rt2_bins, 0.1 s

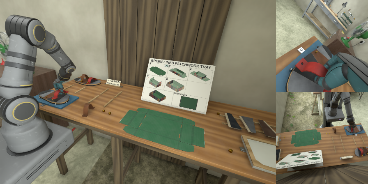R 390 204 67, 0 0 -100, 6 100 -1, 0, tips 13 31 103, 14 46 104, 5 37 53. Base. Camera -168 -533 486, 84 31 -45, 36 -93 3

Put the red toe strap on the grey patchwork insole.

0 128 129 128 128 128 128 255 128 128 128 128 128 128 128 128 128 128 128 128
